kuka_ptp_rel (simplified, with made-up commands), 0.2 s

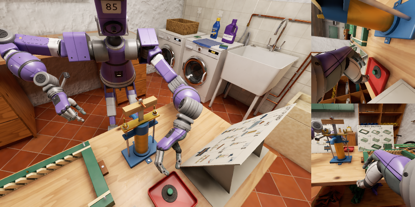R joints 54 104 -42 144 29 -15 101, 410 -196 107, 14 59 -80, 98 1 18, 28, tips 15 17 124, 15 77 125, 7 43 74, -10 41 66. L joints 93 24 -37 67 71 -61 -84, 735 117 92, 67 1 -74, -1 100 0, 33, tips 15 -23 124, 21 -71 125, 4 -70 125, -12 -71 122. Torso joints 325. Base. Camera 941 -24 572, -74 25 -63, 28 96 5

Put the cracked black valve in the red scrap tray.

R: PTP_REL {A1 -0.09, A2 0.28, A3 0.43, A4 0.06, A5 0.41, A6 0.10, A7 -0.05}
R: GRIP(27.5)
L: PTP_REL {A1 -3.46, A2 7.87, A3 0.87, A4 10.06, A5 1.87, A6 -0.72, A7 4.58}
L: GRIP(33.3)
SET_torso({t1 -1.8})
